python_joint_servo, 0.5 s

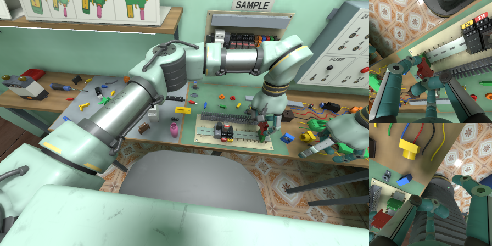R joints 107 84 -99 130 -123 117 7, 325 -402 80, 0 0 -100, -100 1 0, 78, tips 0 26 106, 50 29 147, -50 29 147. L joints 93 -16 -86 72 -113 101 148, 396 -237 81, -11 -18 -98, -3 98 -18, 45, tips 0 -27 106, 29 -13 150, -30 -13 150. Torso joints 251. Base. Head 7 55. Camera 97 5 476, 57 7 -82, 12 -99 0
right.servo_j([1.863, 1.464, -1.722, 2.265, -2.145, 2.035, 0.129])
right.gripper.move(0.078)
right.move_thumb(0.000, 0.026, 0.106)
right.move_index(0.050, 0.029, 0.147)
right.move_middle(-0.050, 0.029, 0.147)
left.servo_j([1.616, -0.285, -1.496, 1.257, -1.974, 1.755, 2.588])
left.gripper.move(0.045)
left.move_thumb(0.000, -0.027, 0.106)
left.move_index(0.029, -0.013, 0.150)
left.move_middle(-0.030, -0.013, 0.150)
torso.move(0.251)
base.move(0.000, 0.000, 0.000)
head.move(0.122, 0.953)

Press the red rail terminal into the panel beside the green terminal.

right.servo_j([1.863, 1.463, -1.722, 2.264, -2.145, 2.035, 0.129])
right.move_thumb(0.000, 0.026, 0.107)
right.move_index(0.050, 0.028, 0.147)
left.servo_j([1.576, -0.305, -1.542, 1.248, -2.005, 1.731, 2.614])
left.gripper.move(0.030)
left.move_thumb(0.000, -0.027, 0.105)
left.move_index(0.014, -0.010, 0.146)
left.move_middle(-0.015, -0.010, 0.147)
